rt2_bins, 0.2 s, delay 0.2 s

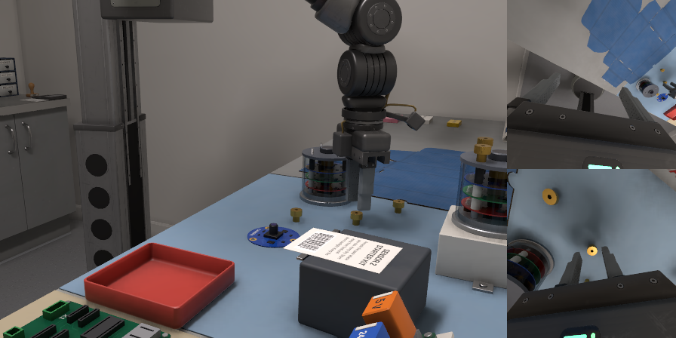R 547 -466 866, 0 0 -100, 39 -92 0, 38. L 627 90 1248, 0 0 -100, 0 -100 0, 110. Base. Camera 515 -1281 1130, -17 95 -26, 98 18 1

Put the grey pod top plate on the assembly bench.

0 120 145 156 128 127 95 167 128 128 128 128 128 128 0 128 128 128
